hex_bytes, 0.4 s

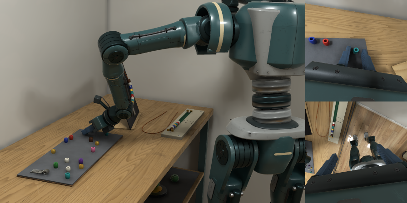R 299 240 1621, 0 100 0, 97 0 24, 110. L -234 578 1527, -70 58 41, 51 1 86, 31. Base. Camera 601, 1 28 96, 100 -4 0

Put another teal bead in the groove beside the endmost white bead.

8008008008008008000008018038007FE80B800E68800800800
